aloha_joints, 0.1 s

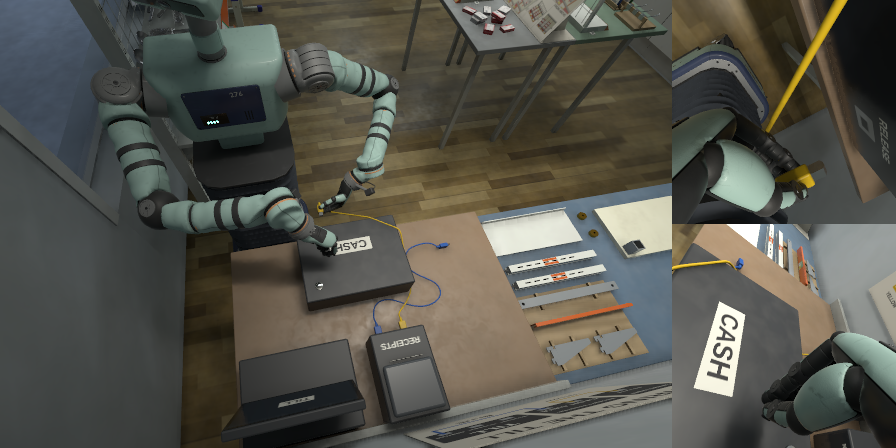R joints 77 7 -58 79 75 -79 42, 467 186 155, 0 0 -100, 50 87 0, 0, tips 12 33 104, 18 40 105, 3 40 104. L joints -20 56 -6 128 109 -62 137, 283 213 62, 32 -95 -3, 10 1 99, 7, tips 11 -29 104, 16 -48 105, 4 -49 105. Torso joints 243. Base. Camera 821 121 926, -48 12 -87, 22 98 2
[-0.357, 0.985, -0.103, 2.228, 1.905, -1.082, 2.386, 0.09, 0.011, -0.029, 0.104, 0.016, -0.048, 0.105, 0.004, -0.049, 0.105, 1.352, 0.129, -1.007, 1.374, 1.304, -1.375, 0.734, 0.00, 0.012, 0.033, 0.104, 0.018, 0.040, 0.105, 0.003, 0.040, 0.104, 0.243, 0.000, 0.000, 0.000]

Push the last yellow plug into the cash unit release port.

[-0.320, 0.973, -0.127, 2.202, 1.877, -1.071, 2.412, 0.00, 0.014, -0.046, 0.098, 0.017, -0.036, 0.101, 0.004, -0.045, 0.104, 1.332, 0.123, -1.017, 1.362, 1.280, -1.351, 0.718, 0.00, 0.012, 0.037, 0.103, 0.018, 0.040, 0.105, 0.004, 0.041, 0.104, 0.243, 0.000, 0.000, 0.000]
